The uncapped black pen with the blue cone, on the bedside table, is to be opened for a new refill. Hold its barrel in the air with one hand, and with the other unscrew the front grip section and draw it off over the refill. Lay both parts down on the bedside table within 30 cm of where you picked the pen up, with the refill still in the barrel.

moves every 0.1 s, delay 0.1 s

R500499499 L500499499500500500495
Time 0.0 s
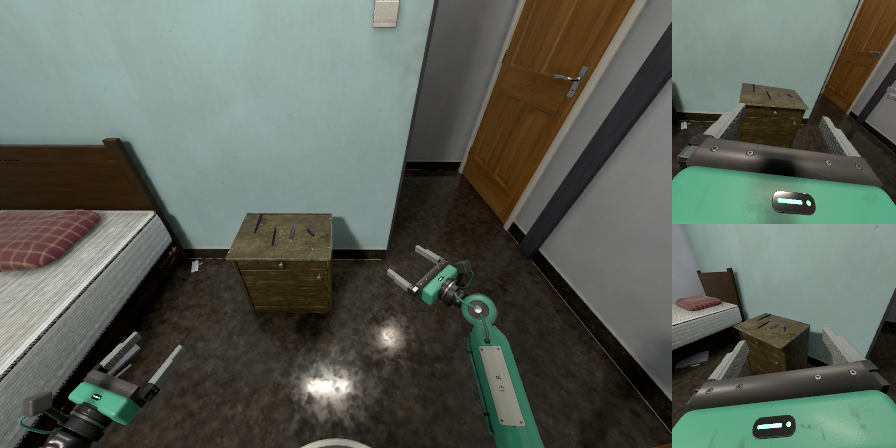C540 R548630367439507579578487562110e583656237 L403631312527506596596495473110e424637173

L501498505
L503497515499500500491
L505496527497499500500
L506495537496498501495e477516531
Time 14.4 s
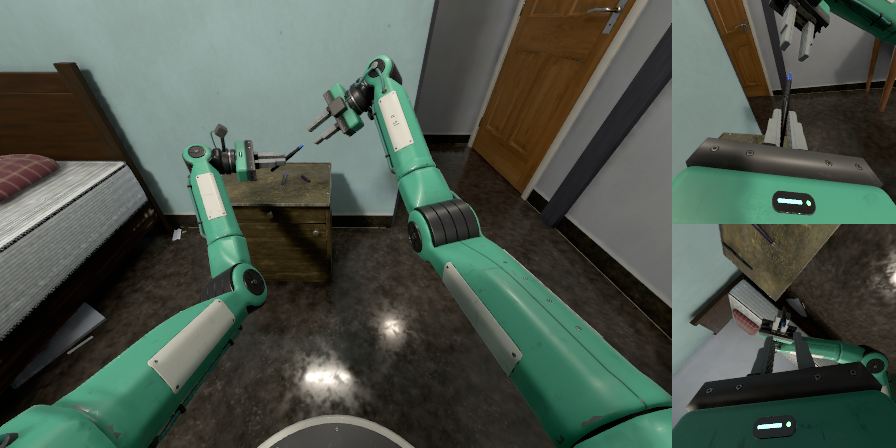C540 R484559413422562508544564437028e546570330 L463574415595510528523539411009e447606321

L503497497501501499500
R501499499500501500500 L501499499
hold
hold
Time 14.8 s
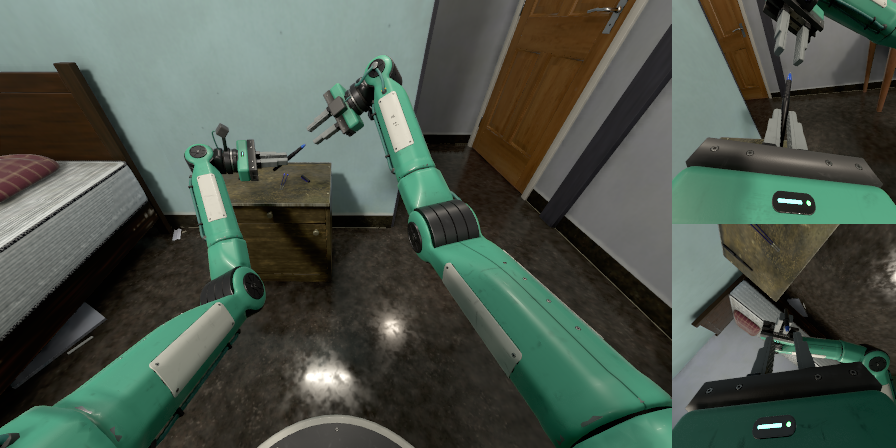C540 R484559413422562508543564436028e546571330 L464574414596509528522539411009e447606321

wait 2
R500499498
hold
R501498498
hold
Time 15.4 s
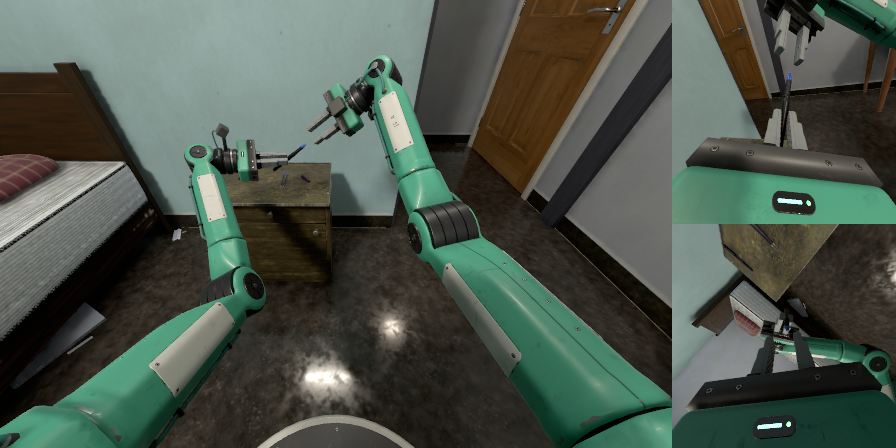C540 R484559413422562508544564436028e547571330 L464574414596509528522539411009e447606321

hold
hold
R498502499494504501500
R495505499488509501500
R491508499485512501500
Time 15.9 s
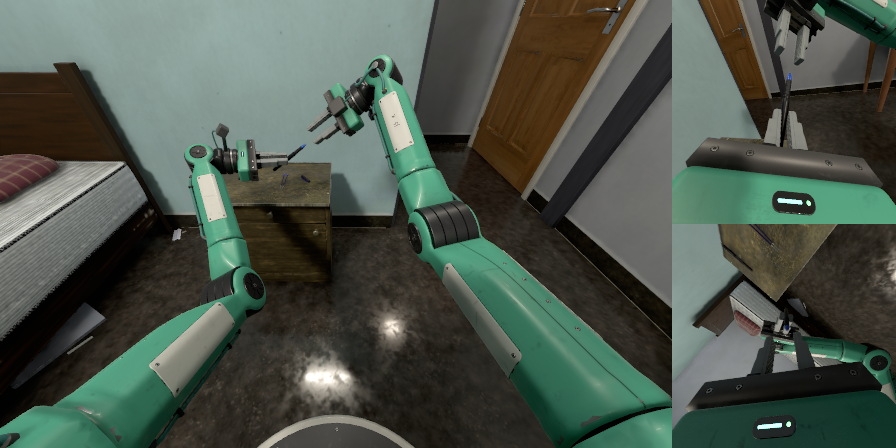C540 R484559413422562508542562433028e546571330 L464574414596509528522539411009e447606321

R489510499485512501500
R487512499485512501500e487504497
R487513500485512501500
R487511499486511501500
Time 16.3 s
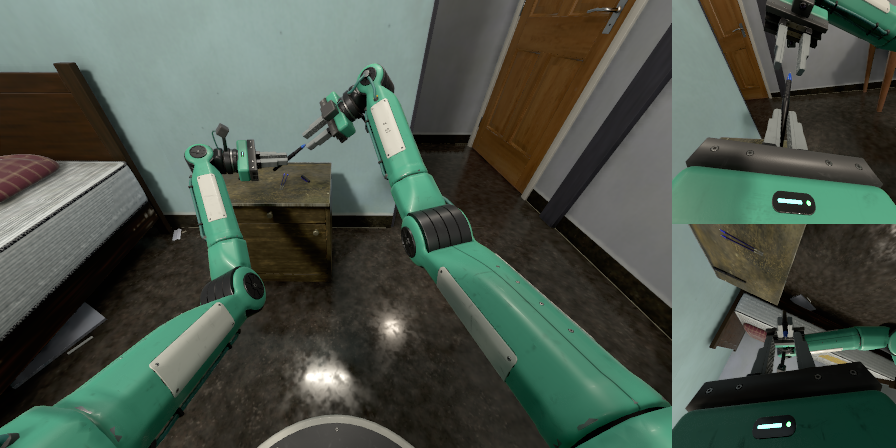C540 R478564413422562508525543413028e541573329 L464574414596509528522539411009e447606321

R490509500486512501500
R491506500485512502500
R494504499485512502500e500499501
R498501499482514501500e503497500
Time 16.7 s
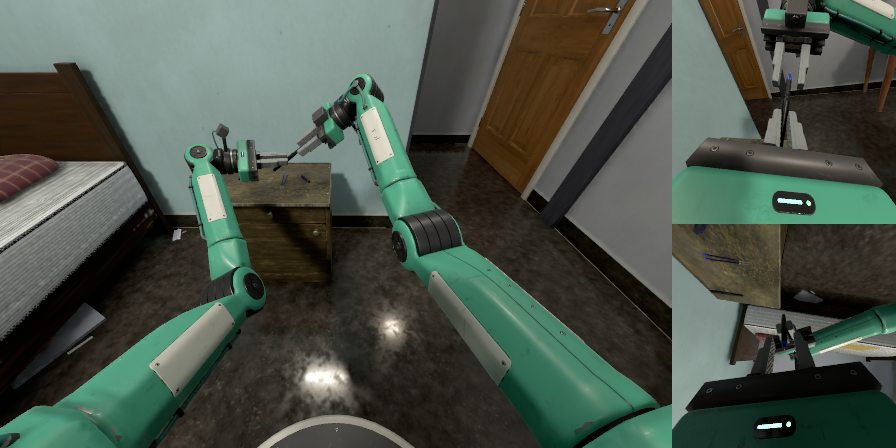C540 R474568414422562508509523403028e539574328 L464574414596509528522539411009e447607321

R501500499479517502500
R500498499477519502500
R500499499478518502500
R500498499486511501500
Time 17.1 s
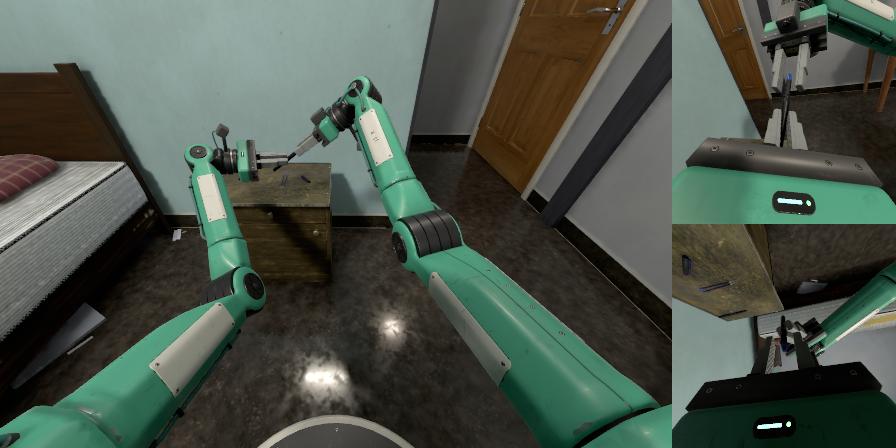C540 R473569414422562508483492402028e539574328 L464574414596509528522539411009e447606321

hold
hold
hold
R500499498500500501496
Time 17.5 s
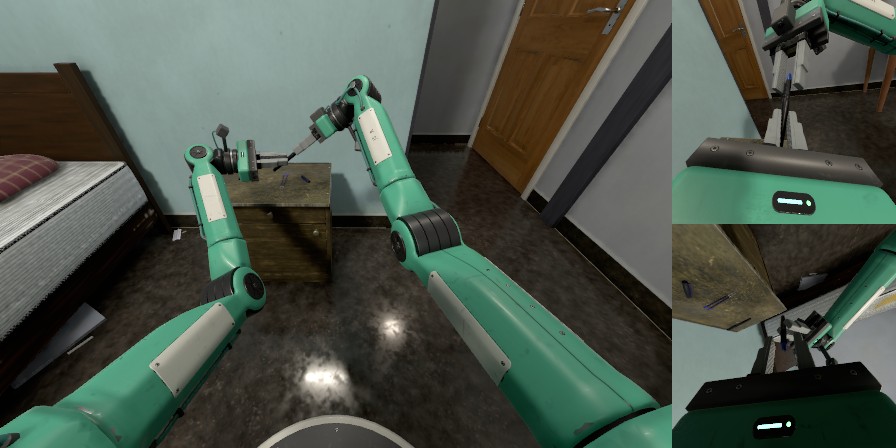C540 R473569414422562508477484404028e539574328 L464574414596509528522539411009e447606321

R499500498
R499500499500500500496
R500499499500500500496
R501498499500500500496
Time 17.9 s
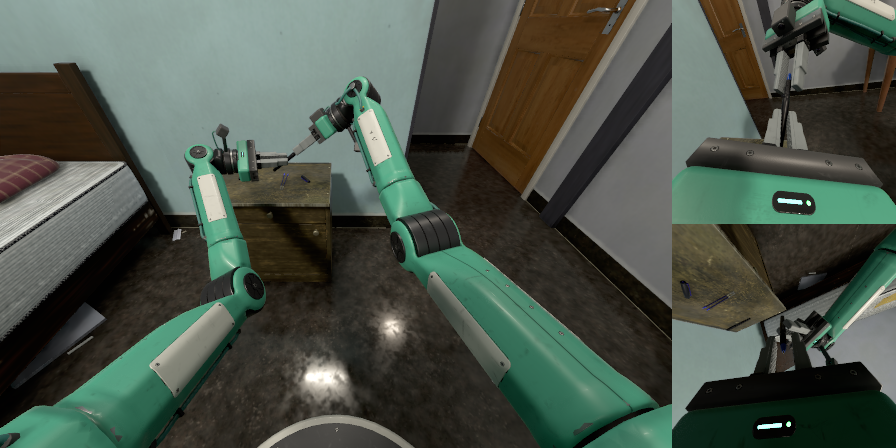C540 R473569414422562508477483404020e539574328 L464574414596509528522539411009e447606321

R501499499500500500496
R500499499501500500496
R500499499501500500496
R501499498500500500496
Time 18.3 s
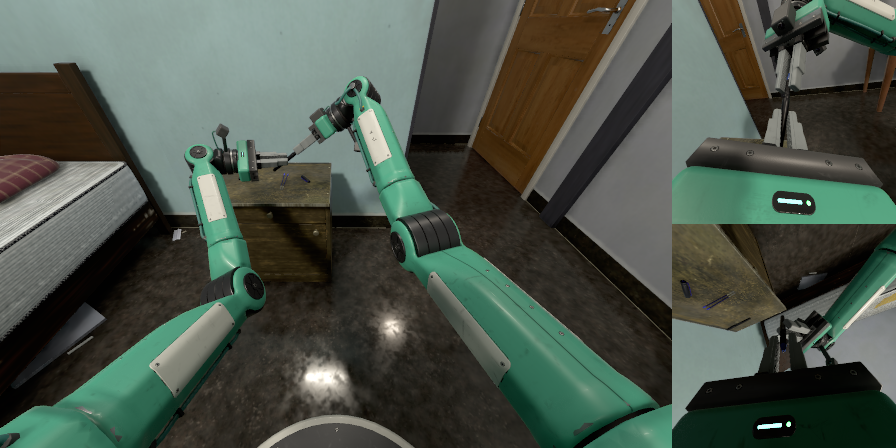C540 R473569414422562508477484404012e539574328 L464574414596509528522539411009e447606321

R501499498500500500497
R501499499500500500497
hold
hold
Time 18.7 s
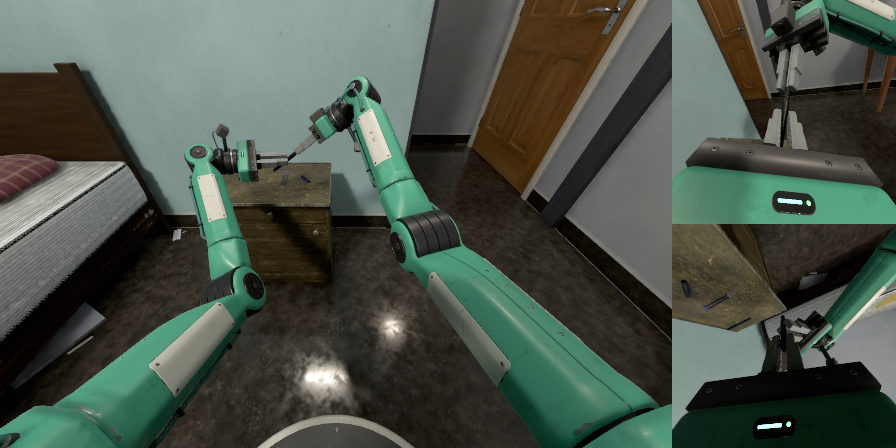C540 R473569414422562508477484404009e539574328 L464574414596509527522539411009e447606321

R501499498503497500497
R501499498518485498500
R501499498534472497500
R501498499542466496500
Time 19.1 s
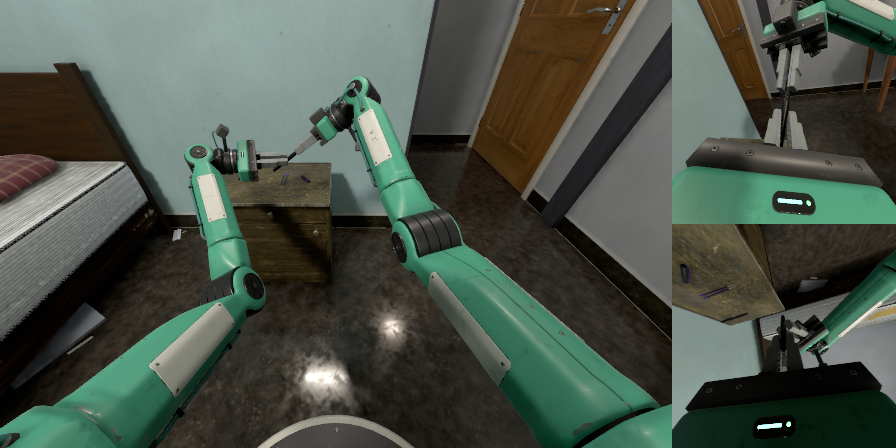C540 R473569414422562508497509400008e540574329 L464574414596509528522539411009e447606321

R501498499544465496500
R501498498545465496500e503500501
R501498499545465496500
R501498499545464496500
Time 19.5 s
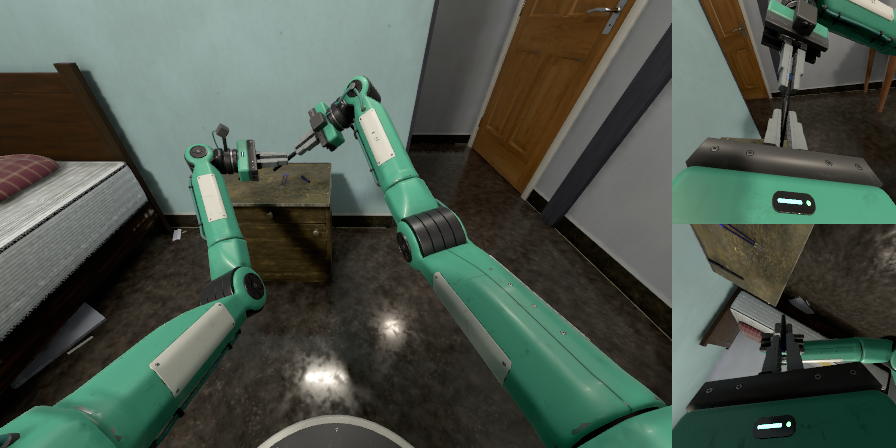C540 R473569413422562508544563437008e542574329 L464574415596509528523539411009e447606321

R501498499545464497500
R501498499544465497500
R501498499544465497500
R500497499545465496500e501497501
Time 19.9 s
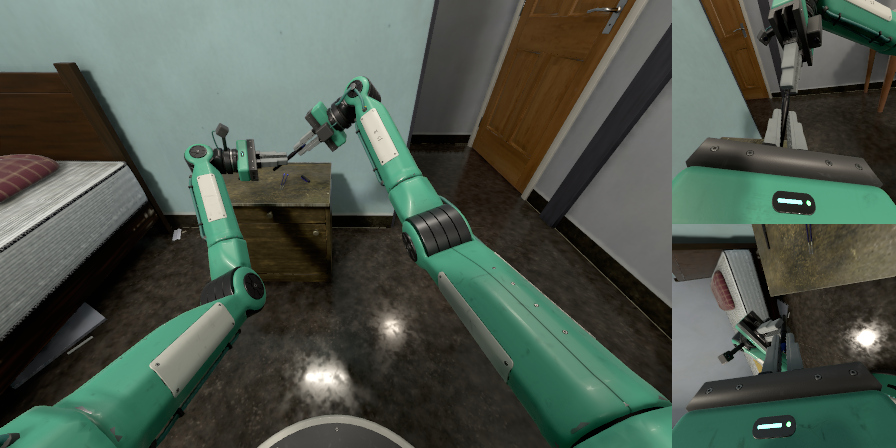C540 R473569413422562507563577515008e545573330 L464573415596508528523539411009e447606321

R500497499545465497500 L501500499500501501500
R500497499545464497500
R501497499545464497500
R500497499545464497500
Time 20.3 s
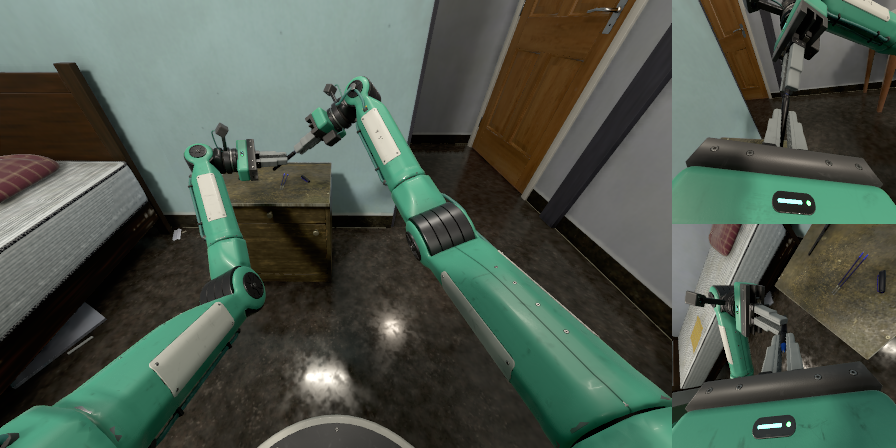C540 R473569414422562508544546577008e546573330 L464573415596508528522539411009e447606321

R500497499544464497500e500496500
R500497498544464497500
R500497498544465497500
R500497498545464497500
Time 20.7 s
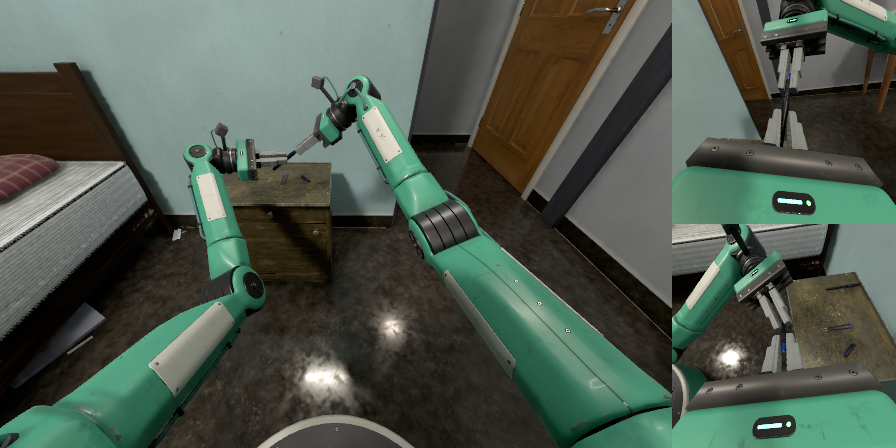C540 R473569414423563508490476596008e548572330 L464573414596508527522539411009e447606321

R500497498544464497500
R500497497543464497500
R500497497544464497500e499498501
R500497497544463497500
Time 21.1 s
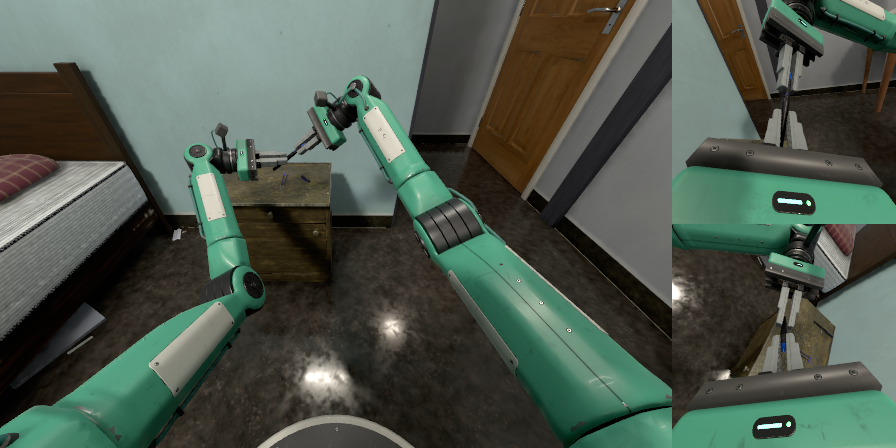C540 R473569414422563509452432556008e550571331 L464573414596508527521539411009e447606321

R500497497541466497500
R501497497526478498500
R501498497509491500500
hold
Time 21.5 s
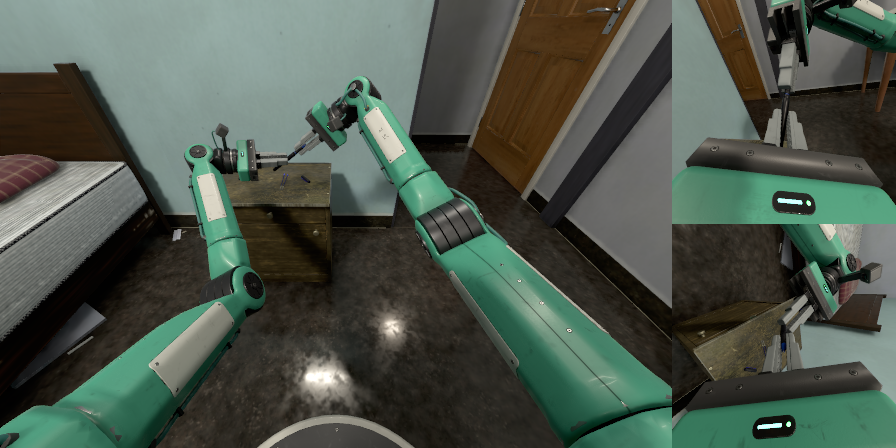C540 R474569414422562509437422497008e551571331 L464573414596508526521539411009e447606321

hold
R500499499500500500500
hold
hold
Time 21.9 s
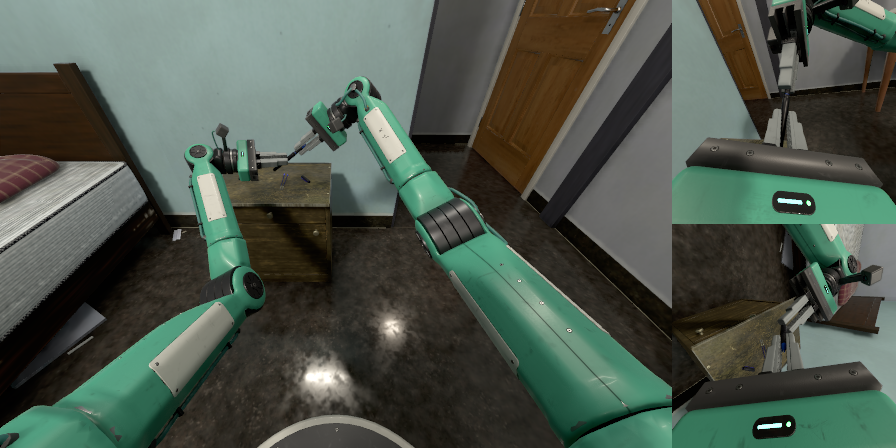C540 R473569414422562509437422496008e550571331 L464574414596509527522539411009e447606321

hold
R501499499500500500500
hold
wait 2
R500498498499500501508
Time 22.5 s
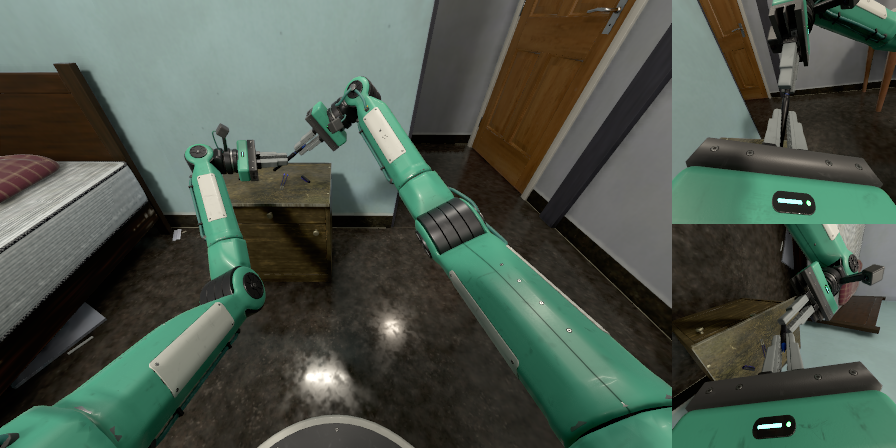C540 R474569414423563510437423496008e550571331 L464574414596509527522539411009e447606321

R500497497494502501500
R501498497488508502500
R501498498475519503500
R501500499463529503500
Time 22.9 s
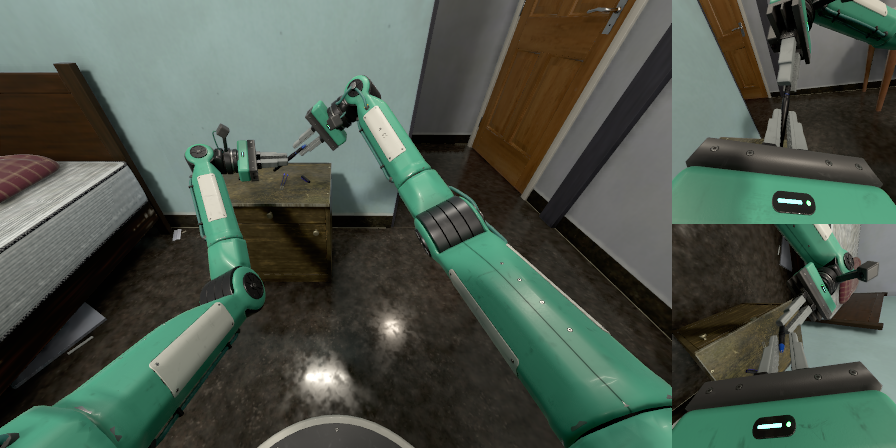C540 R473568414422562508438422506016e550571331 L464574415596509527522539411009e447606321

R500499499457534504500
R501499499455536504500
R501499499455536504500e494501499
R500499499456535504500
